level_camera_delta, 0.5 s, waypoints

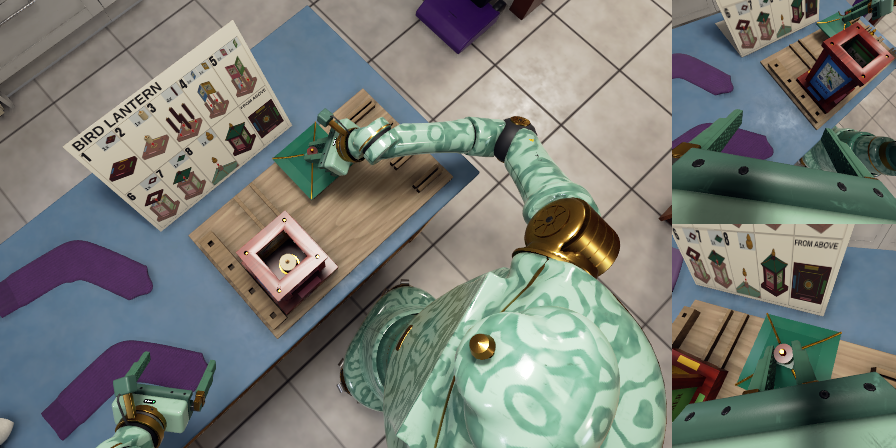R -53 962 385, -64 75 19, 30 0 96, 23. L -283 840 -67, 8 78 62, 99 -1 -12, 110. Base. Camera 1938, 0 98 22, 100 0 0

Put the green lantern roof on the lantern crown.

R495347475500500500477 L500500500 B500500500
